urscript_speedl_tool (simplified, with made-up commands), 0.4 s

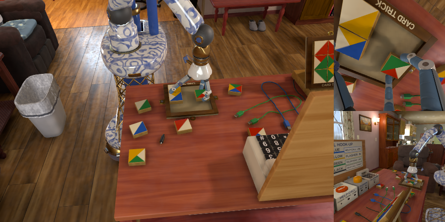R 106 609 736, 0 100 1, 100 0 7, 109, tips 0 -112 126, 34 17 148, -33 17 148. Base. Camera 1426, -3 69 72, 100 4 0

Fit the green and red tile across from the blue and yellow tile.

speedl(in_tool([-0.002, 0.004, 0.010, 0.00, 0.00, 0.00]), a=5)
rq_move(86)
set_thumb([0.000, 0.000, 0.000])
set_index([0.000, 0.000, 0.000])
set_middle([0.000, 0.000, 0.000])
set_base([0.000, 0.000, 0.000])
